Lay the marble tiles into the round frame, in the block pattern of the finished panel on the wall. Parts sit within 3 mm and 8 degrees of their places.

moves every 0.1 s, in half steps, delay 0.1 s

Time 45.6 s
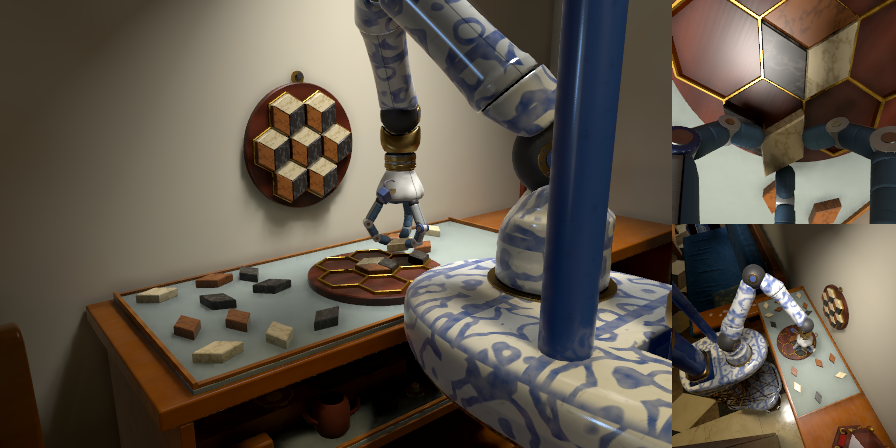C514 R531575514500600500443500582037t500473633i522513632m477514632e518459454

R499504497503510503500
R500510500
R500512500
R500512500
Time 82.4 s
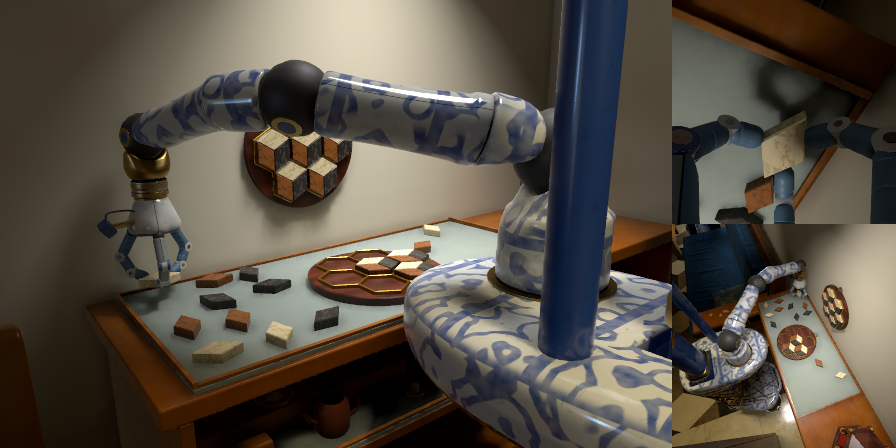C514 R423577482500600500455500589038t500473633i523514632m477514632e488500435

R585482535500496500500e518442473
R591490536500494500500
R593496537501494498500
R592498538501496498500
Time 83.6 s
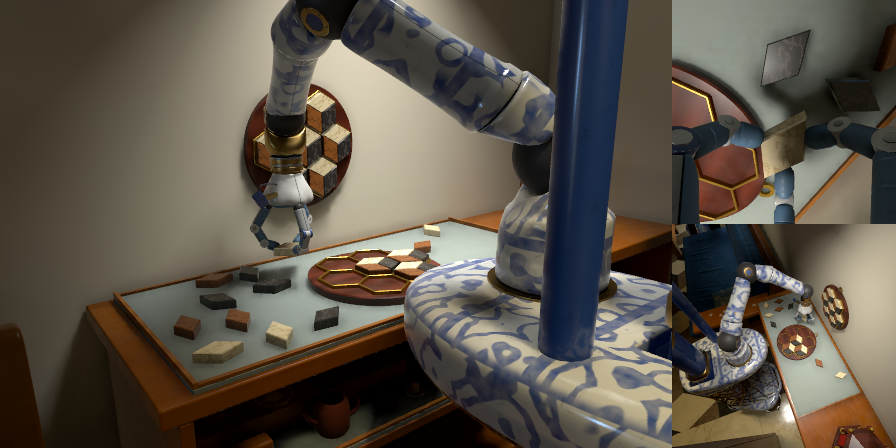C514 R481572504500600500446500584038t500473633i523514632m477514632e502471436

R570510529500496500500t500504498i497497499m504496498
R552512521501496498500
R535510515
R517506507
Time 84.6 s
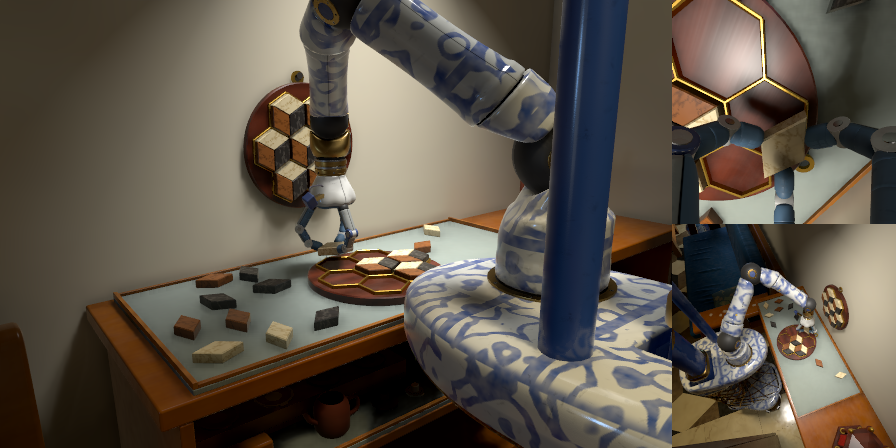C514 R498575511500600500443500582038t500473633i523514632m477514633e506468443

R501516503500500506500
R502518501500500506500
R500518500
R500512500
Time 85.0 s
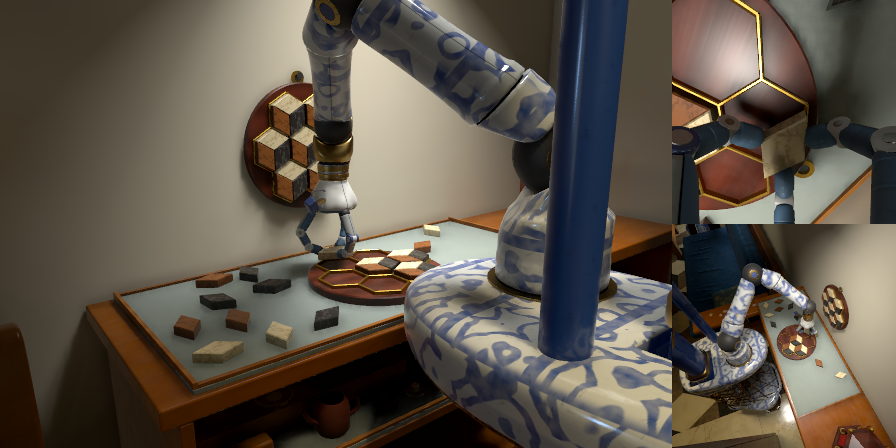C514 R498578511497600500443498582038t500473633i523514632m477514633e506468446

R499508502t500503499m503497499
R499506502t500501500i499499500m501499500
Rt500499500i501500500m499500500
Rt500499500i501501500m499501500
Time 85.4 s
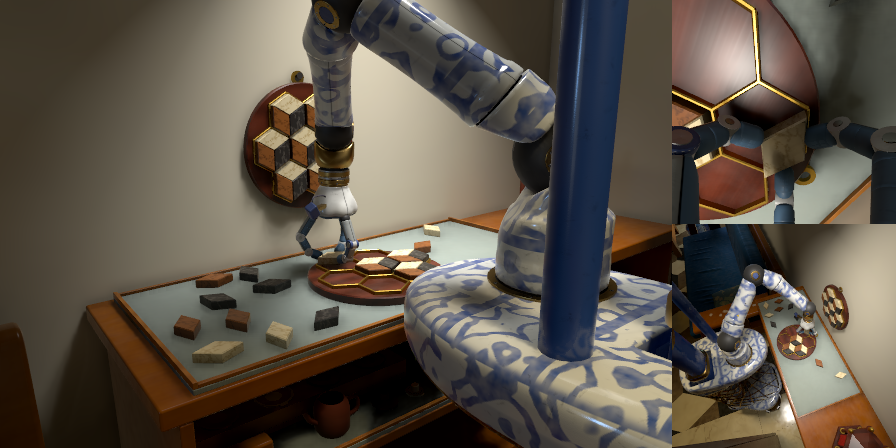C514 R498580511496600500443498582038t500473633i523514632m477514633e506469447

R500496500t500498500i502501500m498501500
R500478500t500498500i503501500m498501500
R500460500t500497500i503502500m497502500
R500470500i502501500
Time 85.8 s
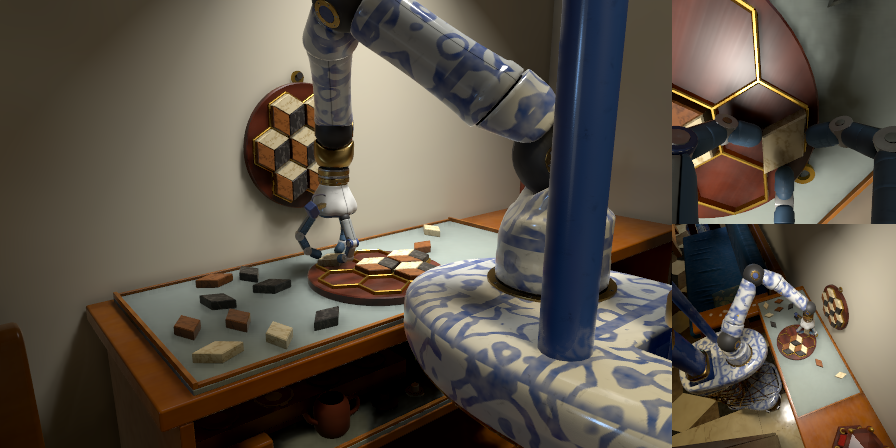C514 R498579511496600500443498582042t500470633i525515633m475515633e506468446

hold
hold
hold
hold
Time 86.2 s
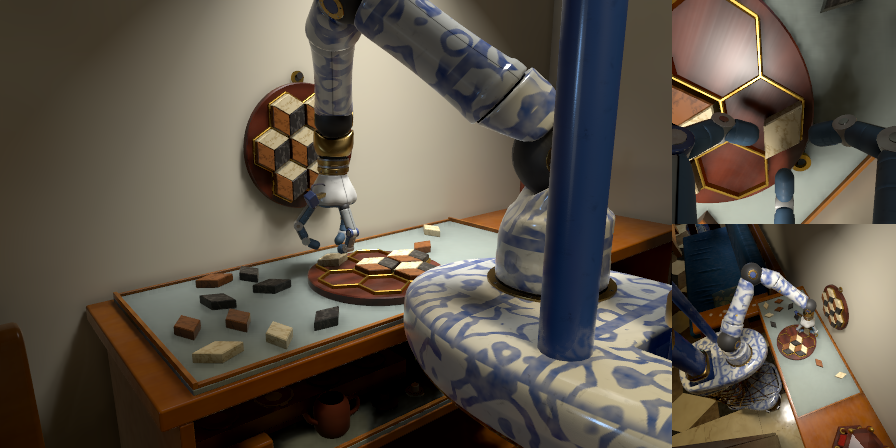C514 R498575511496600500443498582047t500468633i527516633m473516633e507466445

R500498500
R493496491500494500500e496502490
R480490474500482500500
R462486452501468498500
R446484432501458498500
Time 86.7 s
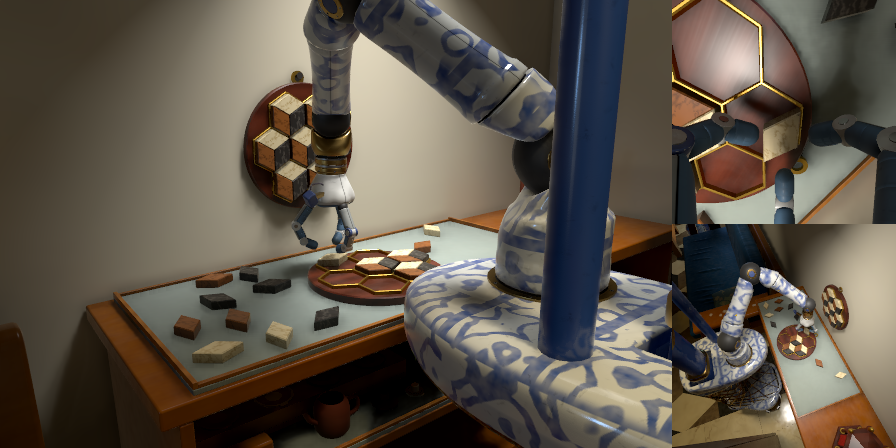C514 R496574509496600500438498578047t500468633i527516633m473516633e507466443

R436490419499452497500
R435496417499450497500e501492451
R433498416500450500500e499496450
R433498416500450500500e500496454
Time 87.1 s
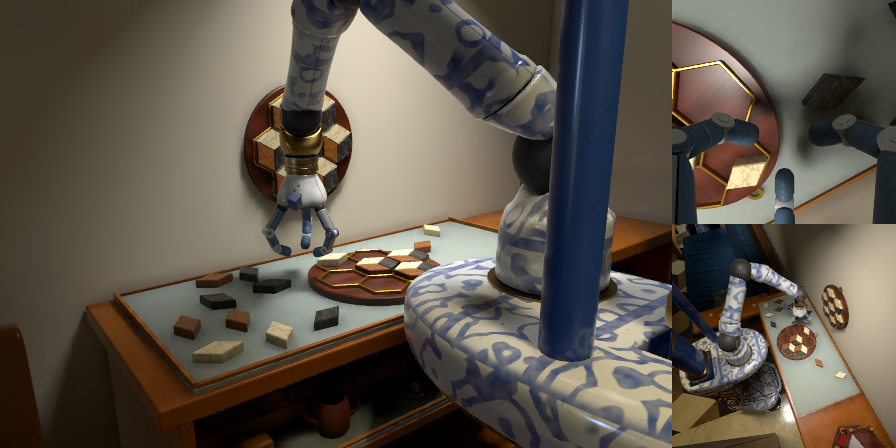C514 R483572493498600499415499553047t500468633i527516633m473516633e508462432

R435500417500450500500e499500461
R434502419500450500500e500502463
R434500419500450500500e498506464
R435498417500450500500
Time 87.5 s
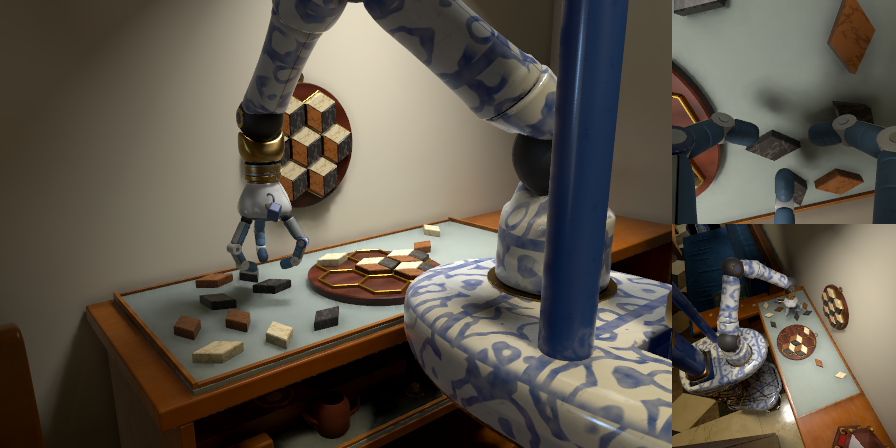C514 R469572475499600499402499518047t500468633i527516633m473516633e508462423

R436500415500450500500
R435500417500452500500
R441504423500454500500
R446514432500454500500e484524476
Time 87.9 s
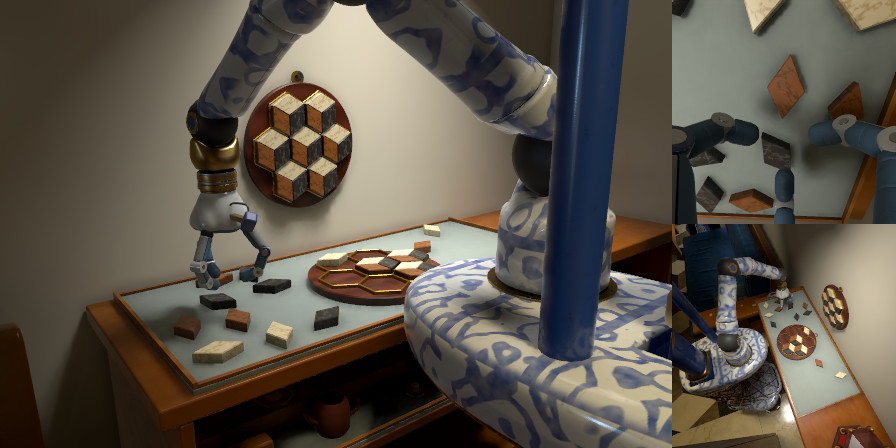C514 R454572458500600500402500480047t500468633i527516633m473516633e507464416

R458520446500460500500
R469522461499470502500
R482516480499480502500
hold
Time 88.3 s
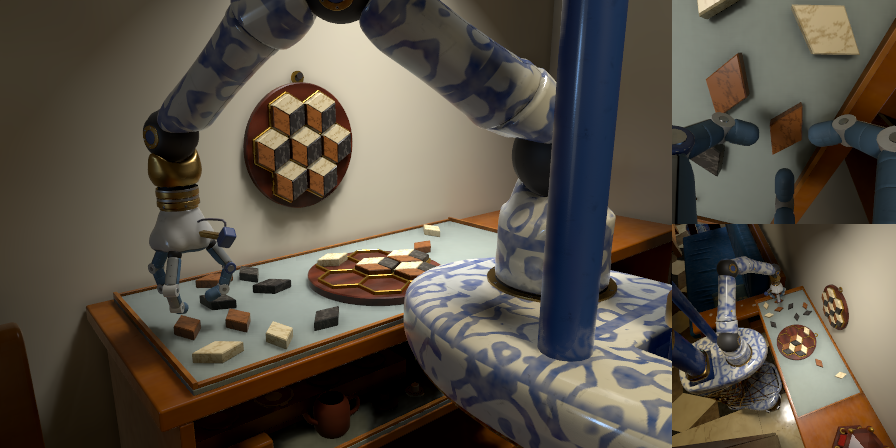C514 R445576446501600500412501453047t500468633i527516633m473516633e504469412

hold
hold
R500500500
hold
